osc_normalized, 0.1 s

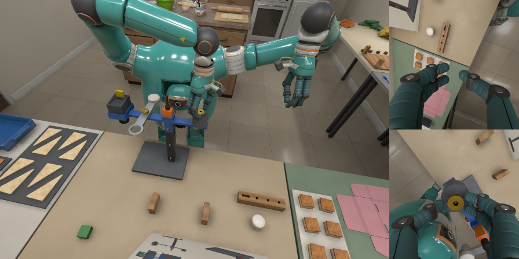R 304 65 360, 1 1 -100, 71 -71 0, 32, tips 0 -25 145, 12 25 147, -12 24 146. L 337 348 423, 20 1 -98, -98 0 -20, 15, tips 0 16 145, 12 -16 147, -12 -16 147. Base. Camera 812 -10 805, -68 8 -73, 7 100 4

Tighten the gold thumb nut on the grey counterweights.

[-0.003, 0.002, -0.003, 0.010, 0.002, 0.355, 0.48, 0.000, 0.000, 0.000, 0.000, 0.000, 0.000, 0.000, 0.000, 0.000, 0.000, 0.000, 0.000, 0.000, 0.000, 0.000, 0.76, 0.000, 0.000, 0.000, 0.000, 0.000, 0.000, 0.000, 0.000, 0.000, 0.000, 0.000, 0.000]
